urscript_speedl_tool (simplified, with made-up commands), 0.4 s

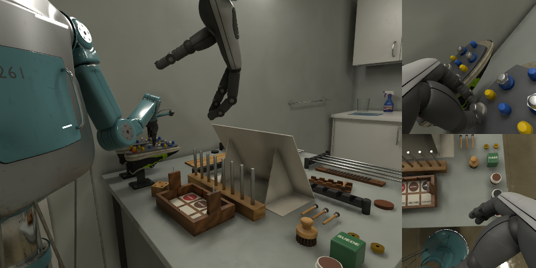R -20 -8 393, -69 65 32, 71 70 10, 96, tips 15 -12 123, 21 106 124, 4 106 125. L -241 231 1078, 0 100 0, 40 0 -91, 3, tips 15 -34 124, 19 -59 125, 6 -44 66. Base. Camera 416, -1 18 98, 100 4 0

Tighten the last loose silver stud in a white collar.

right: speedl(in_tool([0.000, 0.000, 0.000, 0.00, 0.00, 0.00]), a=5)
right: rq_move(0)
right: set_thumb([0.000, 0.000, 0.000])
right: set_index([0.000, 0.000, 0.000])
right: set_middle([0.000, 0.000, 0.000])
left: speedl(in_tool([0.005, -0.002, 0.000, 0.01, 0.01, 2.15]), a=5)
left: rq_move(255)
left: set_thumb([0.000, 0.000, 0.000])
left: set_index([-0.002, -0.002, -0.001])
left: set_middle([0.000, 0.000, -0.004])
set_base([0.000, 0.000, 0.000])
